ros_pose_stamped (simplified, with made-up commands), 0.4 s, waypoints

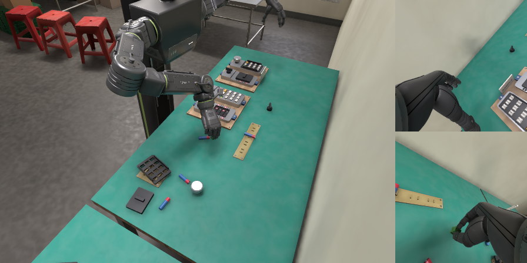R 462 -219 75, 2 -1 -100, 87 -48 2, 1, tips 13 30 104, 14 49 105, 6 38 53, -8 35 47, -18 35 43. L 328 465 264, 0 0 -100, -100 0 0, 81, tips 13 10 103, 18 -89 104, 3 -90 105, -11 -90 102, -24 -88 86. Base. Camera 811 -768 763, -43 55 -72, 79 62 0
right_pose: {position: {x: 0.4616, y: -0.2186, z: 0.0747}, orientation: {x: 0.861, y: 0.508, z: 0.004, w: 0.010}}
right_gripper: {position: 0.0013}
right_thumb: {thumb_x: 0.0128, thumb_y: 0.0295, thumb_z: 0.1041}
right_index: {index_x: 0.0138, index_y: 0.0489, index_z: 0.1050}
right_middle: {middle_x: 0.0057, middle_y: 0.0380, middle_z: 0.0530}
right_ring: {ring_x: -0.0083, ring_y: 0.0353, ring_z: 0.0474}
right_little: {little_x: -0.0184, little_y: 0.0350, little_z: 0.0428}
left_pose: {position: {x: 0.3278, y: 0.4647, z: 0.2643}, orientation: {x: 0.707, y: -0.707, z: -0.001, w: 0.001}}
left_gripper: {position: 0.0806}
left_thumb: {thumb_x: 0.0127, thumb_y: 0.0104, thumb_z: 0.1033}
left_index: {index_x: 0.0177, index_y: -0.0891, index_z: 0.1042}
left_middle: {middle_x: 0.0034, middle_y: -0.0895, middle_z: 0.1052}
left_ring: {ring_x: -0.0105, ring_y: -0.0901, ring_z: 0.1021}
left_little: {little_x: -0.0237, little_y: -0.0879, little_z: 0.0857}
base: {forward: 0.0000, left: 0.0000, turn_left: 0.000}

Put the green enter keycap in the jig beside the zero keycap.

right_pose: {position: {x: 0.3794, y: -0.0654, z: 0.0806}, orientation: {x: 0.743, y: 0.669, z: 0.007, w: 0.008}}
right_gripper: {position: 0.0002}
right_thumb: {thumb_x: 0.0138, thumb_y: 0.0400, thumb_z: 0.1009}
right_index: {index_x: 0.0152, index_y: 0.0388, index_z: 0.1005}
right_middle: {middle_x: 0.0057, middle_y: 0.0380, middle_z: 0.0529}
right_ring: {ring_x: -0.0084, ring_y: 0.0355, ring_z: 0.0472}
right_little: {little_x: -0.0182, little_y: 0.0351, little_z: 0.0425}
left_pose: {position: {x: 0.3278, y: 0.4650, z: 0.2642}, orientation: {x: 0.707, y: -0.707, z: 0.000, w: 0.001}}
base: {forward: 0.0000, left: -0.0002, turn_left: 0.000}
